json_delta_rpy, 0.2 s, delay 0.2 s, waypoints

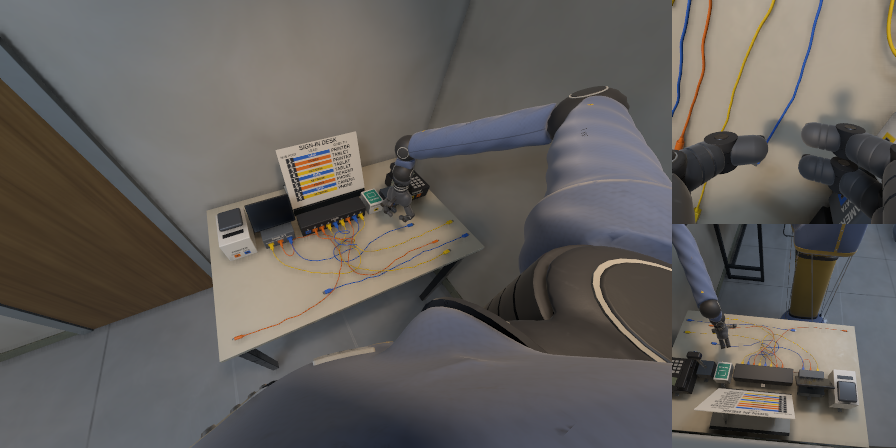R 647 -563 110, -7 -9 -99, 92 37 -10, 26, tips 0 -25 159, 15 23 160, -15 24 160. Base. Camera 126 -38 935, 57 -23 -79, -38 -92 0

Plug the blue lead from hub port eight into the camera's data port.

{"arm": {"position": {"x": -9.8, "y": -71.1, "z": -35.0}, "rotation": {"roll": 0.7, "pitch": -1.6, "yaw": -14.5}, "thumb": {"thumb_x": 0.0, "thumb_y": -0.2, "thumb_z": 0.0}, "index": {"index_x": 0.0, "index_y": 0.1, "index_z": -0.1}, "middle": {"middle_x": 0.0, "middle_y": 0.1, "middle_z": -0.1}}}
